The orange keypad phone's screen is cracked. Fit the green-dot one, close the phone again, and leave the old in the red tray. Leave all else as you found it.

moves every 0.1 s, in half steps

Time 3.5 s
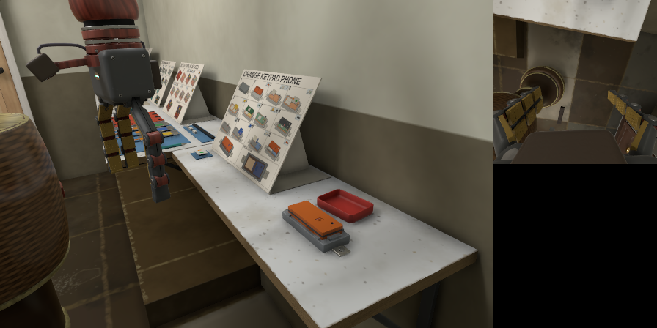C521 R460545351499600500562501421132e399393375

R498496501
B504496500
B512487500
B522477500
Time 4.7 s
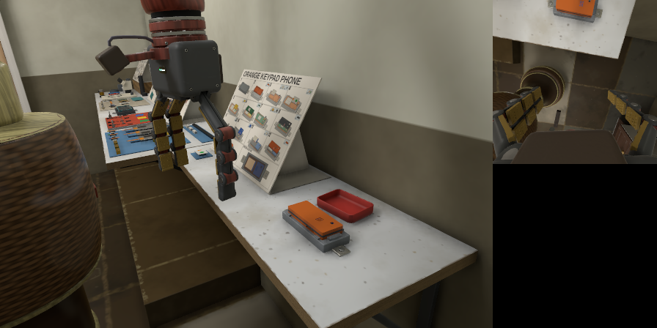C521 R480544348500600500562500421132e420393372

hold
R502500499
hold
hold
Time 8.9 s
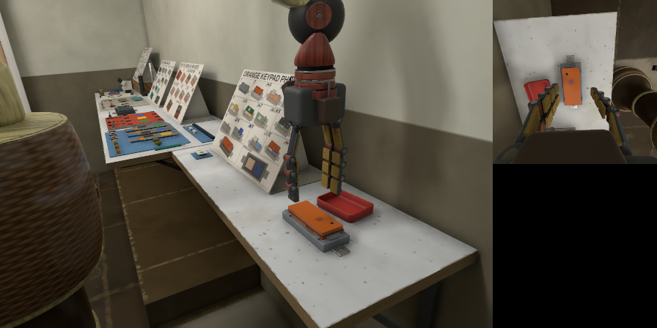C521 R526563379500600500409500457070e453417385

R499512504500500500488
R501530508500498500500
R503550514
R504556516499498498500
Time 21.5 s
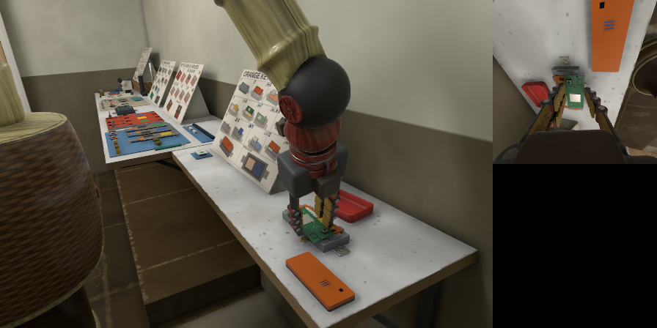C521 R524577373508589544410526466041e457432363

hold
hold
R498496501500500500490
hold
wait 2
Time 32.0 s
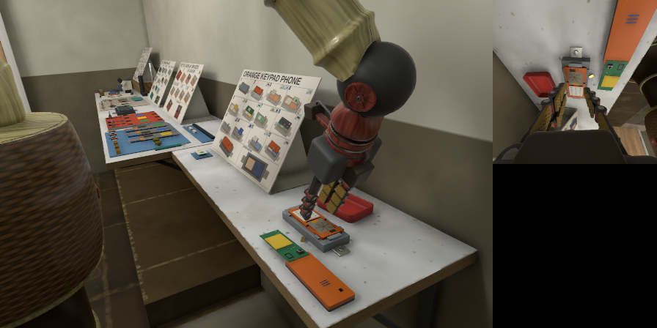C521 R529572377490585551411516456040e463438363

hold
hold
R497514499
R497528499
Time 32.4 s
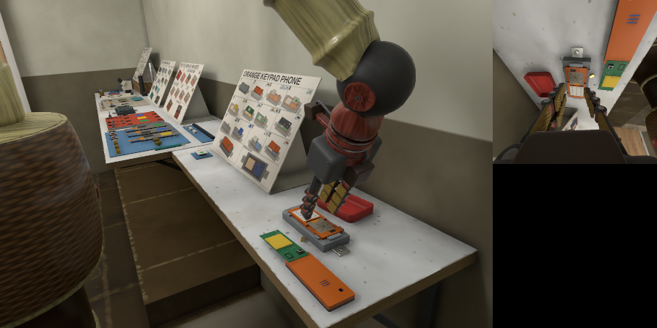C521 R529572377491585551411516457040e464439363

R496532501
R498522501
R496512501
R497506499500500500489
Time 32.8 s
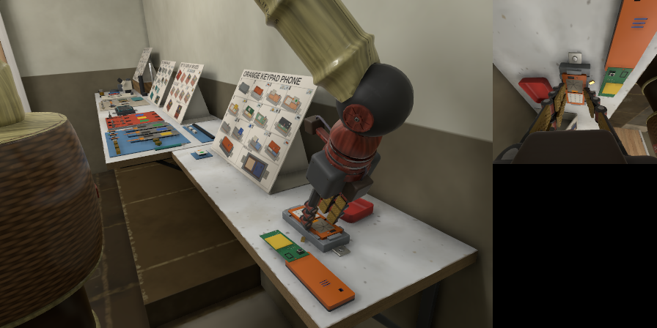C521 R529577377490585552411516457040e465443363

R498506501
hold
hold
hold
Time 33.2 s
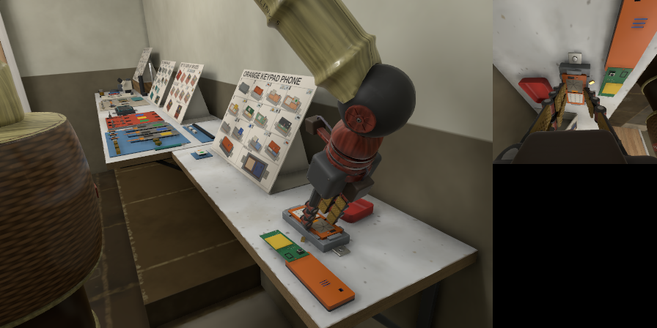C521 R529577377490585552411516457037e465444363

hold
hold
hold
R498506501499500498493
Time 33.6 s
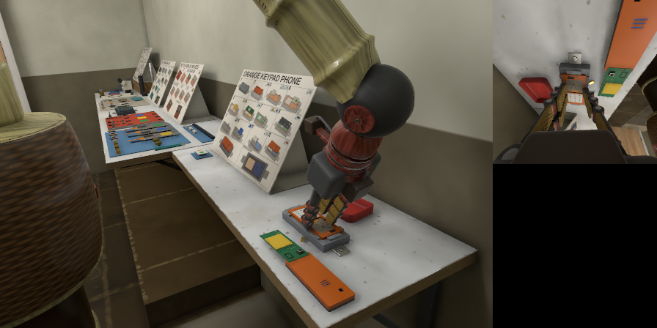C521 R529577377490585552411516456033e465444362

R498502501499500498504
R498498501
R498494501
R498492501
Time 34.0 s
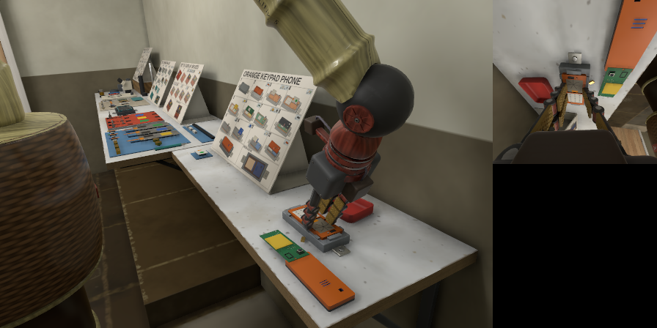C521 R529577377490585552412516456033e465443363

R498486501
R499480503
R505472509498500501500
R516470520496498501500
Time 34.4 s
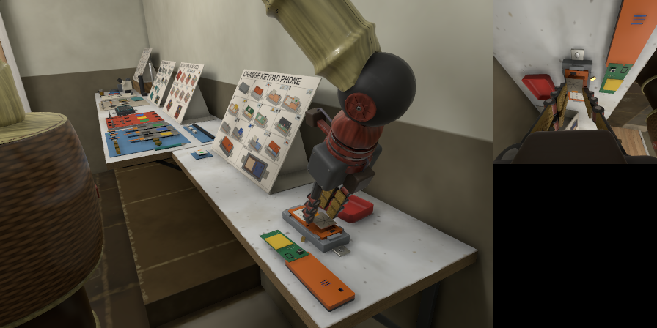C521 R530573378490585551412516456033e464441363

R538478541495494504500
R559490562493490505500
R565500574493488505500
R565498572493488505500
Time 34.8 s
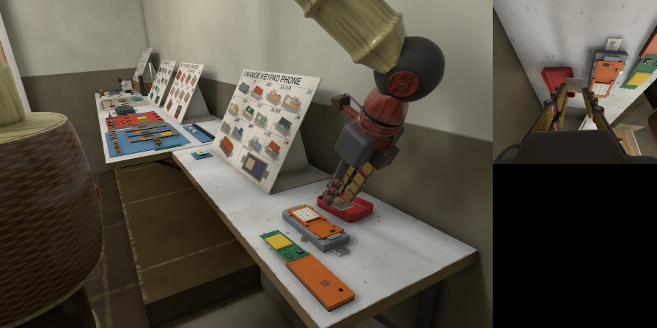C521 R543572391483587546415510449033e470446373

R548498555494492502500
R530500536498496501500
R512498515500498500500
hold
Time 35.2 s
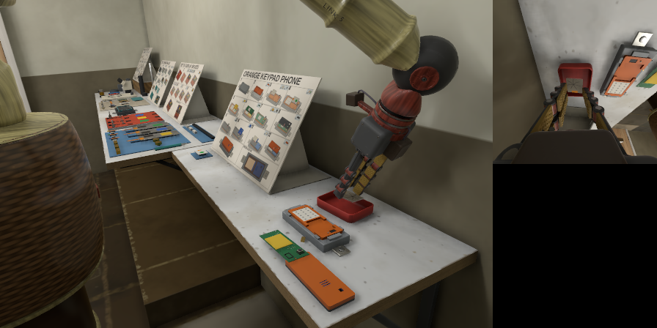C521 R549573397479588543416507445033e475454379

hold
hold
R498514501499500498500
R498530501
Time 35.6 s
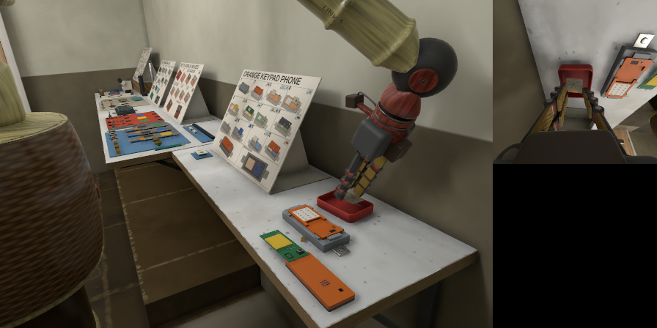C521 R549575397480588543416508446033e475454379

R496534501
R498524501500500500510
R498510501500500500504
R496500499
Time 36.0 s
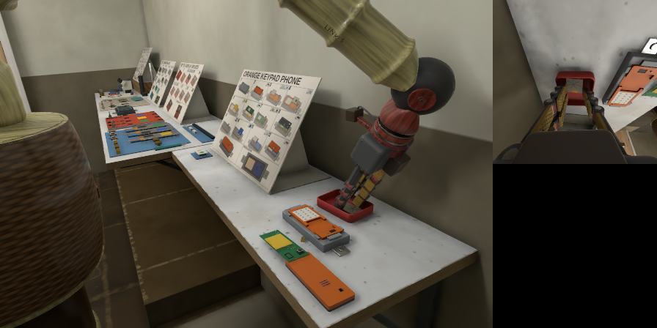C521 R549580397480588543416507446033e476459379

hold
hold
hold
R498494501
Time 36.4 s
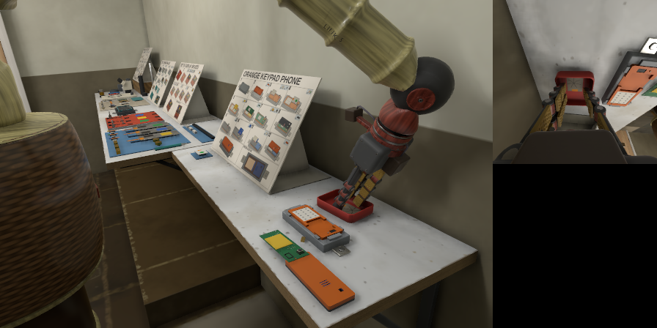C521 R549580397480588543416507446037e476459378

R498486501
R496476501
R496468501
R494466500499500498507
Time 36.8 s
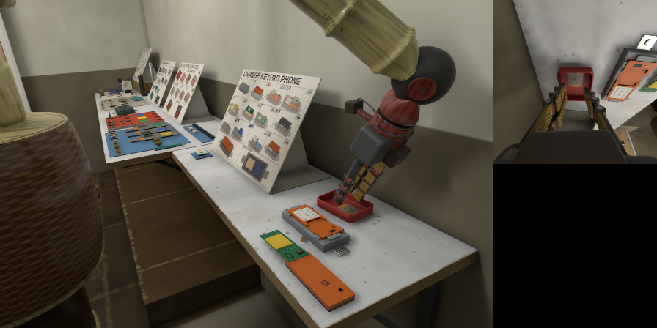C521 R549576397480588543416508446037e475456379

R484468502
R467476503
R441486507500502500500
R414492508499502498500
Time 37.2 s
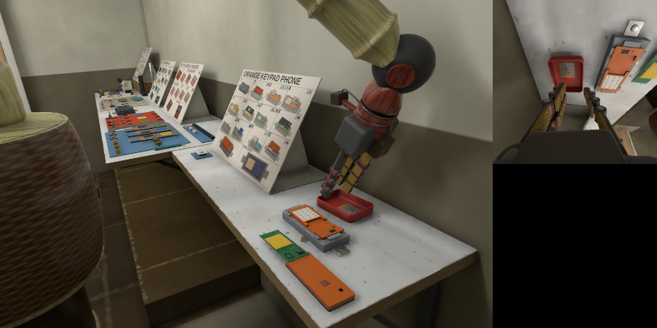C521 R540572398481588543416508446042e472447379

R397496510499502498500
R393494511499502498500
R392498514498502501500
R394498519498502501500
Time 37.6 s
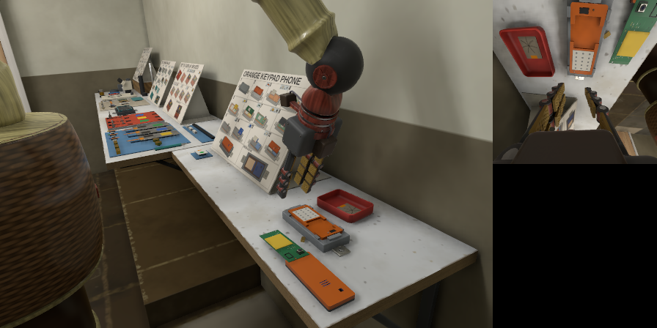C521 R517572401484589542415509448044e462431380

R399498532498502501500
R404496546499502498500
R414496561499502498500
R422496571
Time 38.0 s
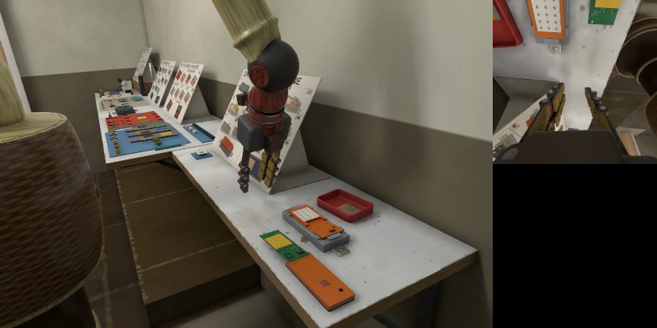C521 R498572412486590542414510450044e453421385

R435498583498502501500
R444498591
R449496595499502498500
R452496596501504497500
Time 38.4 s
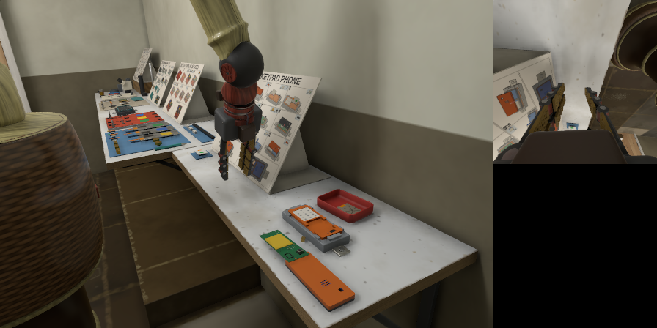C521 R487572431488591541414510451044e448417397

R455496597501504497500
R455496597
R455496597500502500500
R456496597499502498500
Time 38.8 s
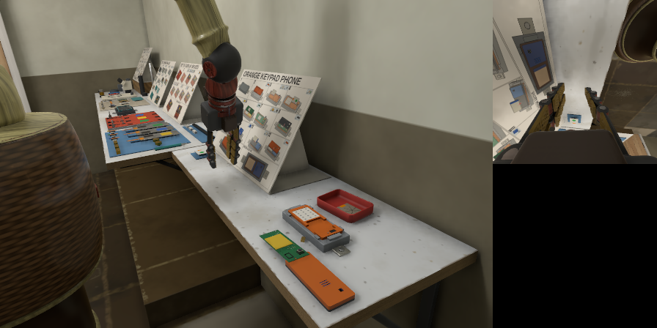C521 R477572451489591540413510452044e442415410

R455496597501502497500
R455496597501504497500
R455496597
R455496597501502497500
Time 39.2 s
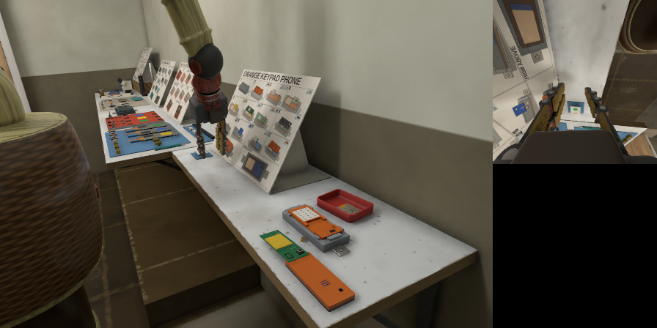C521 R468573472491592539412511454044e435414423

R456494597501502497500
R456494597
R458496594502502499500
R459496587502502499500
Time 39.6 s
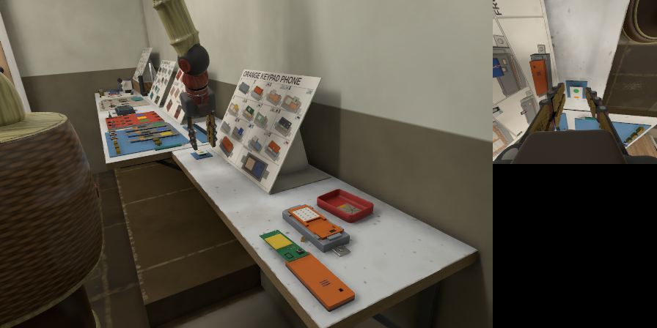C521 R458573492493592539411512455044e428414436

R471500566502502499500
R482502545502502499500
R492500520
hold
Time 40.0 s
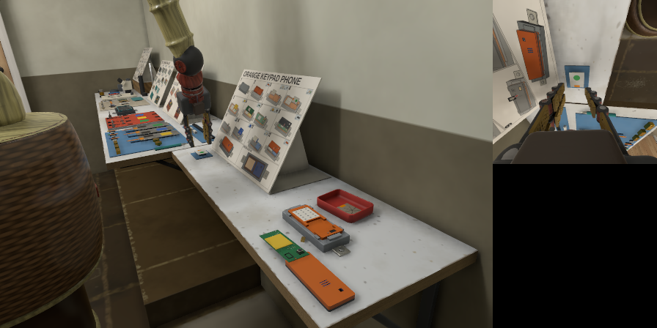C521 R455573501494592539411513456044e425415442

hold
hold
hold
R499498498
R499506498500500500497
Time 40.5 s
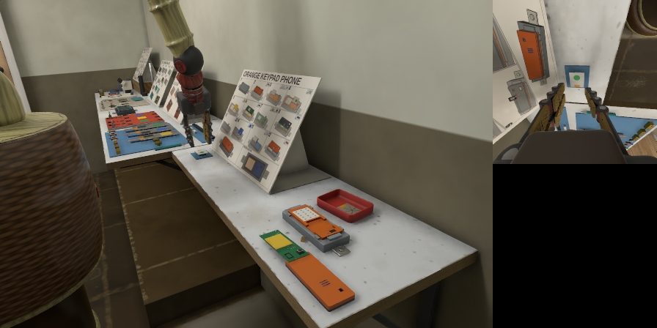C521 R455573501494592539411513456044e425415442

R497518497500498500500
R497526497
R497526497
R499518496
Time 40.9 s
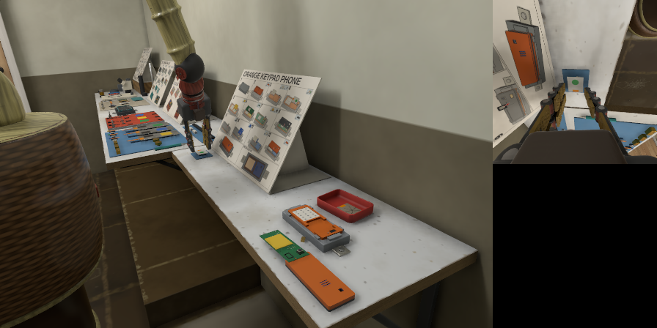C521 R454579501493592539411512455041e426420444

hold
hold
hold
R499496498500500500488
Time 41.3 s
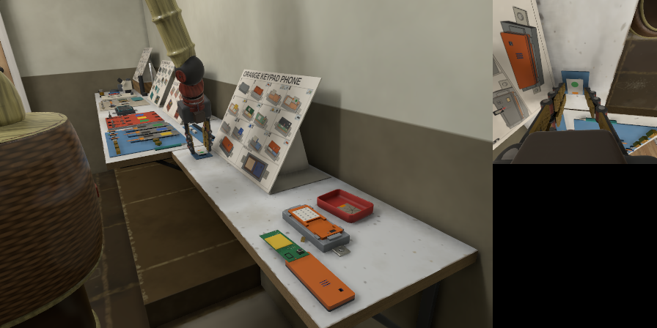C521 R454580501494592539411513456041e426421444

hold
hold
hold
hold
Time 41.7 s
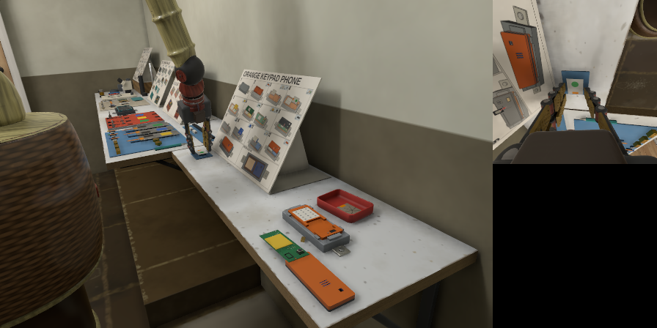C521 R454580501494592539411513456038e426421444

hold
hold
hold
R499494496500500500494
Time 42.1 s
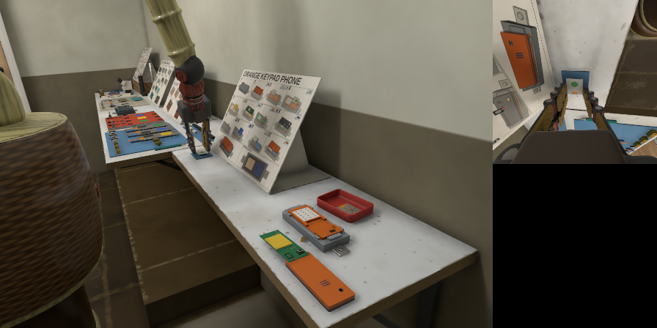C521 R454580501494592539411513456034e426421444

R499488496
R501476496
R503464490
R514462469
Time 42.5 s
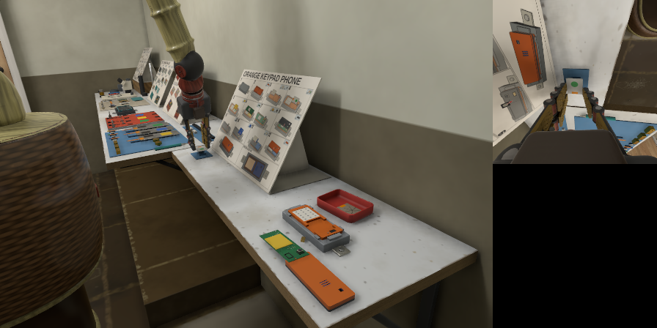C521 R455575500494592539411513456033e425417442

R532474437
R544486411
R549496401
R551498401
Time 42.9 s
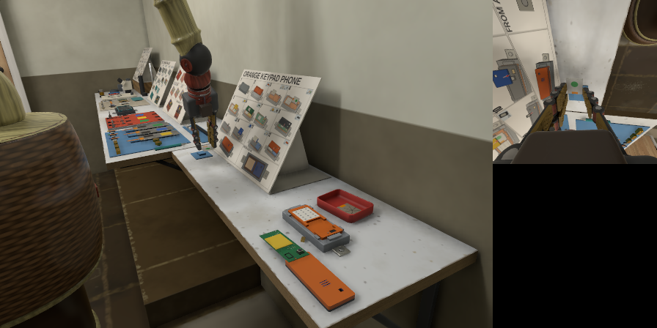C521 R463572484493592539411513456033e430414432

R549498401
R551498401
R551498401
R551500401
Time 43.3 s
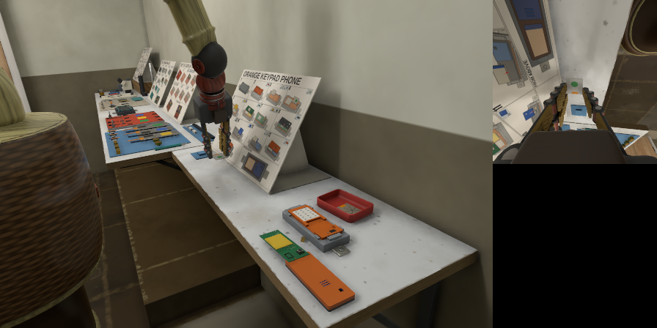C521 R474572463493592540411513456033e437414419

R551498401
R549498401
R550498403
R552498402
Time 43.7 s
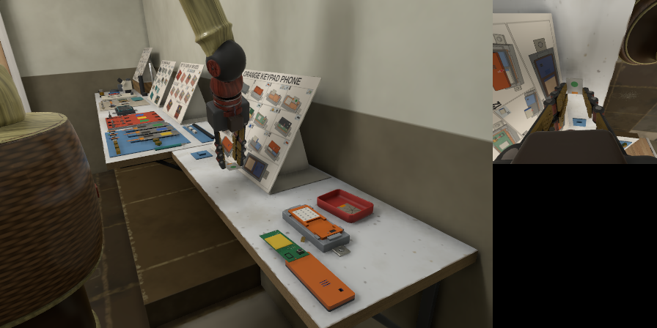C521 R485572442493592540411513456033e443415406

R550498403
R552498402497502499500
R552498404
R553498406
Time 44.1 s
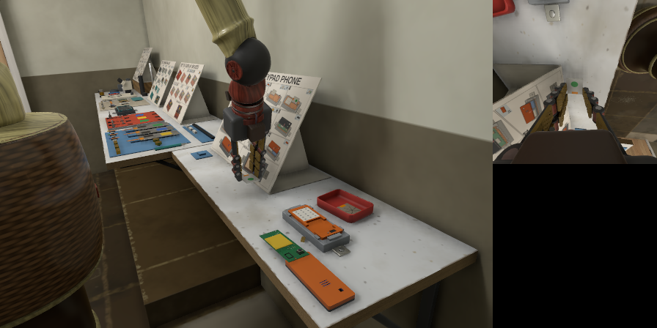C521 R497572422494592540411513456033e449417393

R556498407
R558498409
R561496410
R564496413
